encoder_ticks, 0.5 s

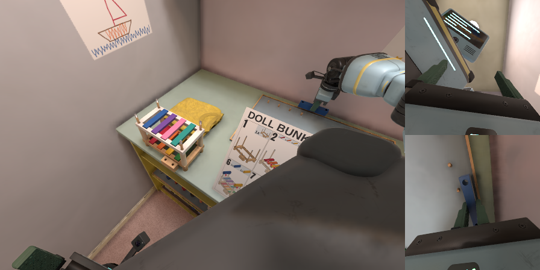R joints 91 77 -85 48 -89 66 -54, 405 -780 60, 8 -16 -98, 43 -89 18, 17. L joints 1 6 -28 126 164 -72 26, 225 92 306, 0 -20 98, 77 63 13, 110. Torso joints 443. Base. Head -30 50. Camera 160 -39 551, 56 -32 -77, -50 -87 0
3078,2928,1082,2595,1038,2803,1433,17,2054,2115,1734,3476,3913,1230,2348,110,443,0,0,2048,1706,2616

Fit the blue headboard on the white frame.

3136,2961,1120,2896,934,2927,1879,0,2054,2115,1734,3476,3913,1230,2348,110,443,0,0,2048,1706,2616
